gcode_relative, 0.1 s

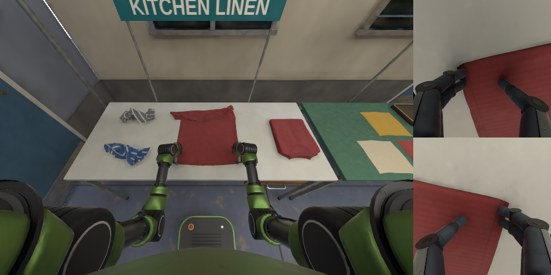R 548 -208 799, 1 -4 -100, -94 -34 0, 56, tips 0 -37 145, 12 36 146, -12 36 146. L 542 197 799, 1 3 -100, 94 -34 0, 55, tips 0 36 145, 12 -36 146, -12 -36 146. Base. Head 0 55. Camera 104 0 1673, 57 0 -82, 0 -100 0

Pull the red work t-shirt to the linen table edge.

T1 G91 G1 X0.0 Y0.0 Z0.0 A0.0 B0.0 C0.0 S53.4
T1 M100 (thumb) 0.0 2.4 -0.4
T1 M100 (index) 0.0 -2.3 -0.2
T1 M100 (middle) 0.0 -2.3 -0.2
T2 G91 G1 X0.0 Y0.0 Z0.0 A0.0 B0.0 C0.0 S53.0
T2 M100 (thumb) 0.0 -2.3 -0.4
T2 M100 (index) 0.0 2.6 0.3
T2 M100 (middle) 0.0 2.4 -0.3
